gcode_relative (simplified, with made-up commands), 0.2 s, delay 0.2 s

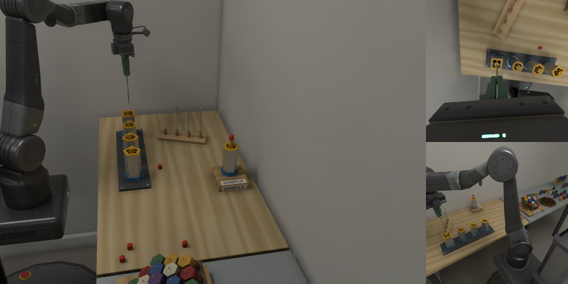R 405 350 1096, 3 0 -100, 23 -97 0, 3. Base. Camera 391 -1177 1672, 20 84 -50, 98 -21 4

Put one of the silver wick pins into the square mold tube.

G91 G1 X0.1 Y-0.5 Z-1.6 A0.0 B0.0 C0.0 S0.0
